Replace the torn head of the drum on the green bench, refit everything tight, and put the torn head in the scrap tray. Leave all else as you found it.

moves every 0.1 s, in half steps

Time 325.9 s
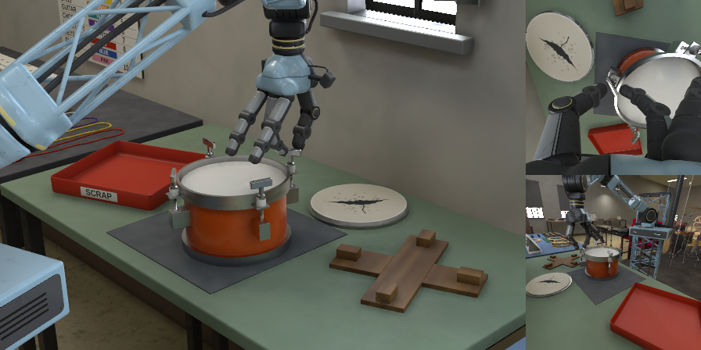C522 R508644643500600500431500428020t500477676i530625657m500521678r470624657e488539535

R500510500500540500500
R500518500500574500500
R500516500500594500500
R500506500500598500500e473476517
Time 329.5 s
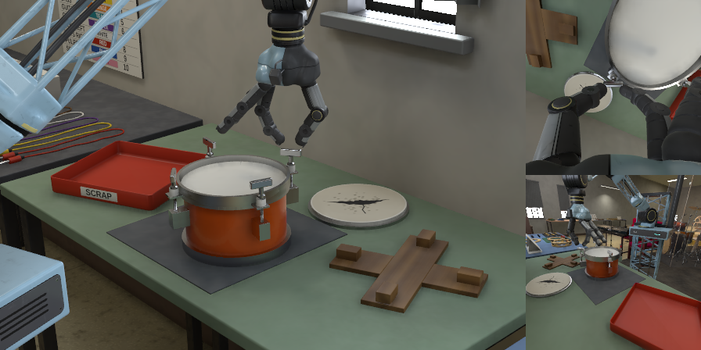C522 R508640643500600500405500532021t500477676i530625657m500521678r470624657e477528540

R500500500500404500500e535528479
R502500498500402500500
R500510500500402500500
R500524502500402500500
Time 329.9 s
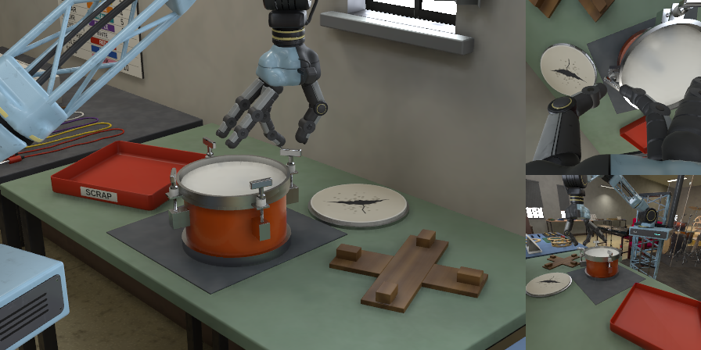C522 R508641643500600500409500458021t500477676i530625657m500521678r470624657e484534536

R498534500500436500500
R500532500500508500500
R498524500500568500500e488492514
R498510500500594500500e477482518
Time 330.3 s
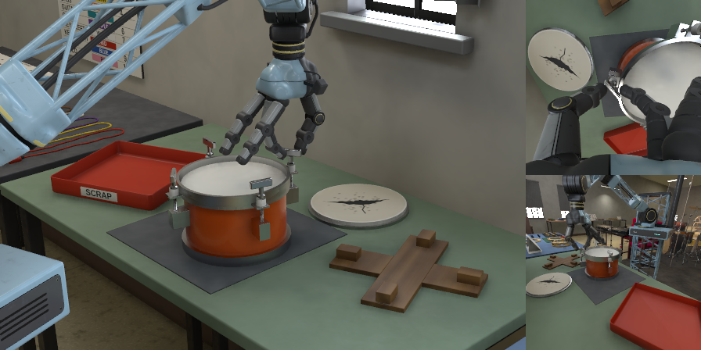C522 R508647643500600500412500452021t500476676i530625657m500521678r470624657e486536537

R500504500500598500500t500501500e473476517
R500500498500598500500
R500498500500600500500
R500500500500600500500
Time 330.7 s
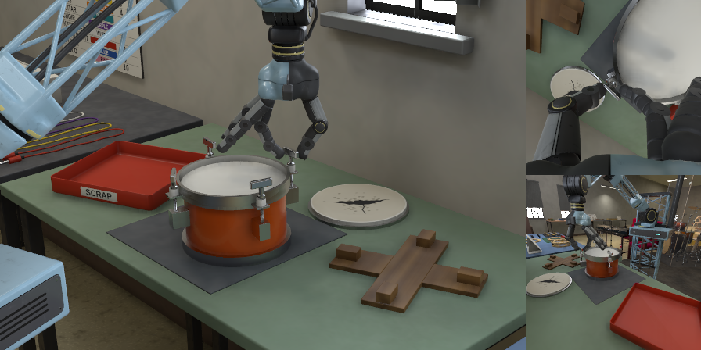C522 R508647643500600500400500509021t500476676i530625657m500521678r470624657e480531541

R500498500500600500500
R498498498500576500500e478484512
R498498498500538500500t500502500
Rt500502500
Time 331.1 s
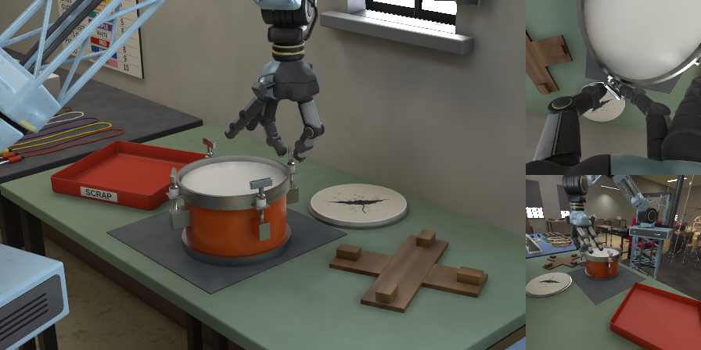C522 R508647643500600500424500565021t500477676i530625657m500521678r470624657e475528544

hold
R500500500
R500500500500504500500
R500500500500522500500
